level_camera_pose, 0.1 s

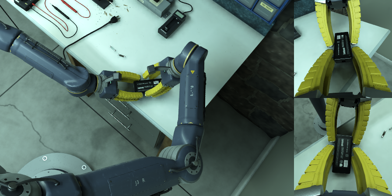R 53 1029 436, -56 83 -7, -14 0 99, 51. L 12 1040 430, 88 47 11, 13 0 -99, 51. Camera 1063, 4 94 35, 100 -4 0
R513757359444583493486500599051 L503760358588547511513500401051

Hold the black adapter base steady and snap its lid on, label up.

R513759359444583493486500599043 L503760357588547511513500401046
